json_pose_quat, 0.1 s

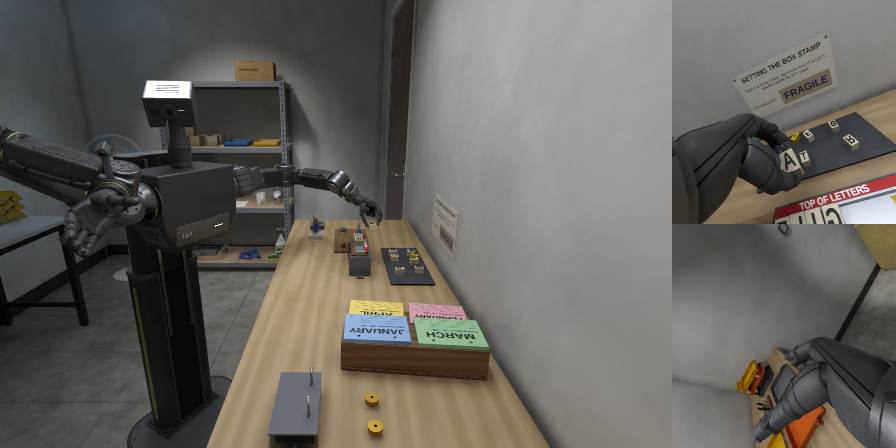R 437 -428 408, 99 -15 2, -13 -92 -38, 81, tips 13 -10 103, 18 89 104, 3 90 105, -11 90 102, -24 88 86. L 443 504 159, 31 -14 -94, -73 -67 -13, 27, tips 12 -19 104, 20 -58 105, 6 -59 105, -8 -35 50, -18 -34 45. Base. Camera 1015 -708 566, -49 82 -29, 86 52 0
{"right": {"position": [0.437, -0.428, 0.408], "rotation": [0.084, -0.676, 0.186, -0.708], "gripper": 0.081, "thumb": [0.013, -0.010, 0.103], "index": [0.018, 0.089, 0.104], "middle": [0.003, 0.090, 0.105], "ring": [-0.011, 0.090, 0.102], "little": [-0.024, 0.088, 0.086]}, "left": {"position": [0.443, 0.504, 0.159], "rotation": [0.003, 0.898, -0.406, 0.171], "gripper": 0.027, "thumb": [0.012, -0.019, 0.104], "index": [0.020, -0.058, 0.105], "middle": [0.006, -0.059, 0.105], "ring": [-0.008, -0.035, 0.050], "little": [-0.018, -0.034, 0.045]}, "base": [0.000, 0.000, 0.000]}

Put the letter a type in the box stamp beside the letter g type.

{"left": {"position": [0.427, 0.443, 0.154], "rotation": [0.000, 0.859, -0.481, 0.178], "gripper": 0.012, "thumb": [0.013, -0.029, 0.102], "index": [0.020, -0.054, 0.104], "middle": [0.005, -0.055, 0.104], "ring": [-0.008, -0.036, 0.050]}}
